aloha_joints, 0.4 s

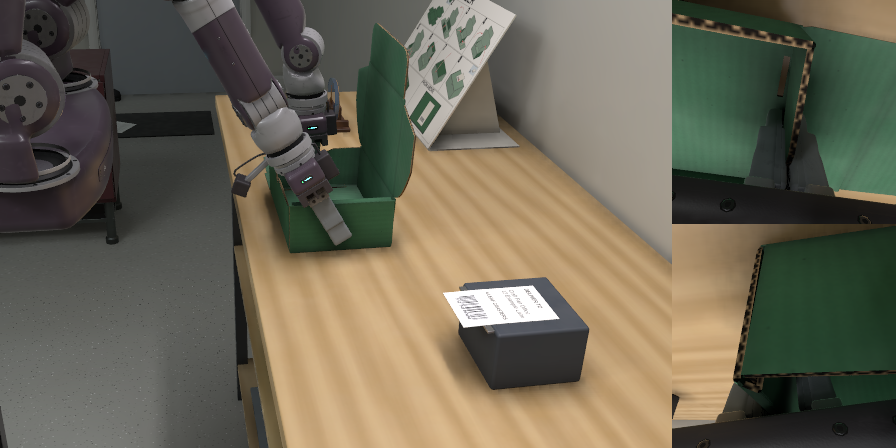R joints -14 -2 76 78 -88 13 97, 474 -138 33, 49 -11 -86, 0 99 -13, 22. L joints -13 41 12 99 -3 23 15, 476 97 21, 8 0 -100, 1 100 0, 6. Torso joints 714. Base. Camera 245 -1215 571, 19 88 -43, 98 -19 3
[-0.224, 0.714, 0.203, 1.736, -0.046, 0.409, 0.260, 0.07, -0.248, -0.036, 1.319, 1.370, -1.542, 0.235, 1.700, 0.23, 0.714, 0.000, 0.000, 0.000]

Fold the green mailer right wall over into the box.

[-0.224, 0.720, 0.210, 1.738, -0.047, 0.394, 0.261, 0.00, -0.250, -0.034, 1.315, 1.370, -1.539, 0.259, 1.697, 0.14, 0.714, 0.000, 0.000, 0.000]
